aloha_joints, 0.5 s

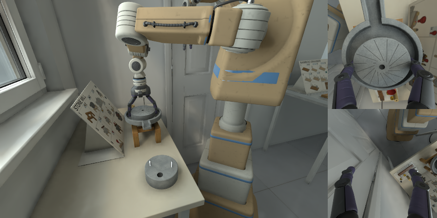R joints -26 146 48 103 -81 48 54, 351 -323 422, 0 0 -100, 0 100 0, 126, tips 0 -74 146, 0 74 147. L joints 98 15 -113 85 -69 8 15, 424 171 140, 0 -1 -100, 82 58 0, 117, tips 0 66 147, 0 -67 147. Torso joints 574. Base. Camera 26 736 469, 40 -81 -42, -90 -43 -3
[1.703, 0.265, -1.972, 1.489, -1.203, 0.145, 0.270, 0.93, 0.000, 0.066, 0.147, 0.000, -0.067, 0.147, -0.451, 2.556, 0.831, 1.800, -1.412, 0.835, 0.937, 1.00, 0.000, -0.074, 0.146, 0.000, 0.074, 0.147, 0.574, 0.000, 0.000, 0.000]

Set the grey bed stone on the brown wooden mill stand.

[1.669, 0.260, -1.982, 1.468, -1.184, 0.122, 0.265, 0.81, 0.000, 0.033, 0.149, 0.000, -0.014, 0.146, -0.450, 2.554, 0.832, 1.803, -1.411, 0.834, 0.939, 1.00, 0.000, -0.074, 0.146, 0.000, 0.074, 0.147, 0.574, 0.000, 0.000, 0.000]
